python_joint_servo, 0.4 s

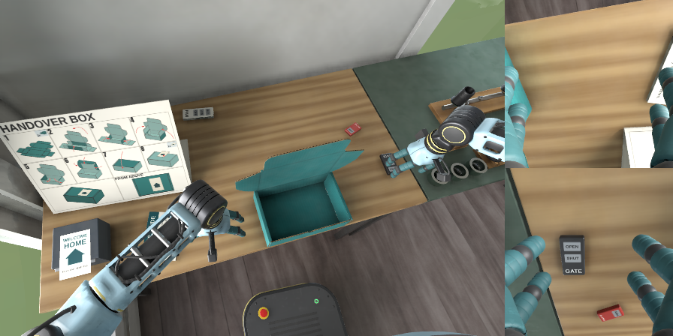R joints 61 63 -84 94 74 -69 -57, 467 -337 895, 3 1 -100, 1 100 1, 71, tips 18 -44 131, 19 44 131, -19 44 131, -19 -44 131. L joints 36 58 -60 116 58 -85 -43, 388 230 905, 1 -1 -100, 8 100 0, 112, tips 19 66 131, 19 -66 131, -19 -66 131, -19 66 131. Torso joints 804. Base. Camera 221 182 1607, 41 -10 -91, -19 -98 2
right.servo_j([1.060, 1.099, -1.465, 1.632, 1.297, -1.207, -0.995])
right.gripper.move(0.071)
right.move_thumb(0.018, -0.044, 0.131)
right.move_index(0.019, 0.044, 0.131)
right.move_middle(-0.019, 0.044, 0.131)
right.move_ring(-0.019, -0.044, 0.131)
left.servo_j([0.623, 1.009, -1.047, 2.026, 1.015, -1.478, -0.746])
left.gripper.move(0.112)
left.move_thumb(0.019, 0.066, 0.131)
left.move_index(0.019, -0.066, 0.131)
left.move_middle(-0.019, -0.066, 0.131)
left.move_ring(-0.019, 0.066, 0.131)
torso.move(0.804)
base.move(0.000, 0.000, 0.000)

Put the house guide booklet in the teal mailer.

right.servo_j([1.053, 1.120, -1.452, 1.576, 1.318, -1.195, -1.053])
right.gripper.move(0.072)
right.move_middle(-0.019, 0.045, 0.131)
left.servo_j([0.514, 1.397, -0.985, 1.996, 1.221, -1.214, -1.149])
left.move_index(0.019, -0.067, 0.131)
